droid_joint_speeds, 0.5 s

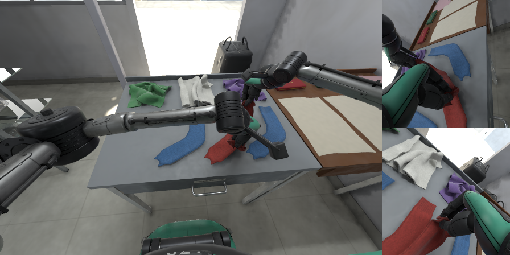R joints 85 66 -80 105 60 -61 44, 569 -280 896, -3 0 -100, 100 2 -3, 0, tips 16 37 125, 22 52 126, 5 50 127, -12 47 122, -28 49 109. L joints 79 8 -83 107 47 -71 44, 370 -193 895, 1 -2 -100, -57 82 -2, 0, tips 13 -37 125, 18 -51 125, 3 -49 125, -12 -47 122, -27 -49 109. Torso joints 222. Base. Head -5 42. Camera 147 -8 1266, 63 -6 -77, -9 -100 1

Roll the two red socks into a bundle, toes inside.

[-0.03, 0.00, -0.01, 0.01, -0.03, 0.02, 0.03, 1.00, 0.000, 0.000, 0.000, 0.000, 0.000, 0.000, 0.000, 0.000, 0.000, 0.000, 0.000, 0.000, 0.000, 0.000, 0.000, -0.02, 0.00, -0.02, -0.01, -0.03, 0.02, 0.00, 1.00, 0.000, 0.000, 0.000, 0.000, 0.000, 0.000, 0.000, 0.000, 0.000, 0.000, 0.000, 0.000, 0.000, 0.000, 0.000, 0.000, 0.000, 0.000, 0.000, 0.00, 0.00]
